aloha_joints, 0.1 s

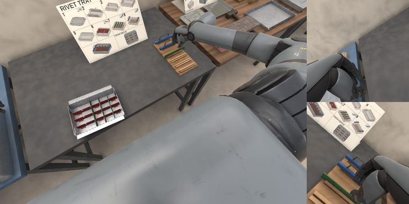R joints 13 73 -32 89 65 -31 11, 590 -479 883, 7 1 -100, 99 11 7, 20, tips 17 29 124, 25 65 125, 6 65 125, -13 40 67. L joints 41 86 -66 106 44 -44 71, 597 414 950, 0 0 -100, -96 -28 0, 12, tips 16 -32 123, 25 -61 125, 6 -61 125, -13 -40 67. Torso joints 725. Base. Camera 102 -30 1457, 36 -21 -91, -50 -87 0
[0.715, 1.504, -1.153, 1.842, 0.764, -0.763, 1.244, 0.13, 0.016, -0.032, 0.123, 0.025, -0.061, 0.125, 0.006, -0.061, 0.125, -0.013, -0.040, 0.067, 0.229, 1.267, -0.560, 1.554, 1.142, -0.535, 0.197, 0.20, 0.017, 0.029, 0.124, 0.025, 0.065, 0.125, 0.006, 0.065, 0.125, -0.013, 0.040, 0.067, 0.725, 0.000, 0.000, 0.000]

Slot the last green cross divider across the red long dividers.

[0.715, 1.504, -1.153, 1.841, 0.765, -0.763, 1.244, 0.13, 0.016, -0.032, 0.123, 0.024, -0.061, 0.125, 0.006, -0.061, 0.124, -0.013, -0.040, 0.066, 0.233, 1.226, -0.576, 1.496, 1.129, -0.510, 0.181, 0.21, 0.017, 0.029, 0.124, 0.025, 0.065, 0.125, 0.006, 0.065, 0.125, -0.013, 0.040, 0.067, 0.725, 0.000, 0.000, 0.000]
